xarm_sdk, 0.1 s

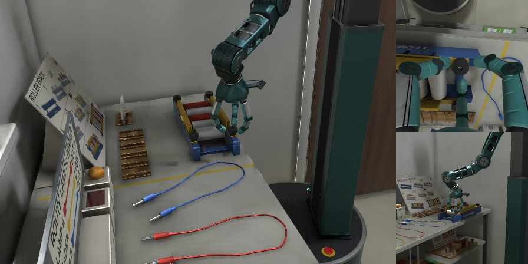R 268 245 79, 0 1 -100, 17 99 1, 42, tips 0 -29 152, 26 15 152, -25 15 152. Base. Camera 277 1278 603, 8 -88 -46, -100 -7 -5
arm.set_servo_cartesian([267.6, 245.3, 79.2, 179.7, -0.1, 170.1])
arm.set_gripper_position(242)
arm.move_thumb(0.0, -29.3, 152.1)
arm.move_index(25.8, 14.9, 152.0)
arm.move_middle(-25.1, 14.5, 152.1)
base.move(0.0, 0.0, 0.0)

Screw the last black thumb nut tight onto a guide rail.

arm.set_servo_cartesian([267.0, 244.5, 81.1, 180.0, 0.3, 197.6])
arm.move_thumb(0.0, -28.8, 151.7)
arm.move_index(26.0, 15.1, 152.1)
arm.move_middle(-24.8, 14.4, 151.7)
